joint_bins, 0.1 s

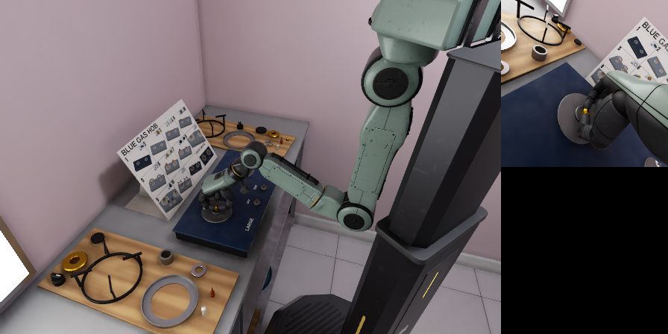R joints -34 -7 121 9 -78 -14, 411 284 68, 0 1 -100, 66 75 0, 1, tips 20 40 128, 24 68 130, 8 53 80, -13 50 72. Torso joints 687. Base. Camera -322 630 865, 66 -44 -61, -54 -84 1

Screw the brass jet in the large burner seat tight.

122 127 129 115 129 147 0 128 129 127 128 127 127 128 128 127 128 128 127 128 128 128 128
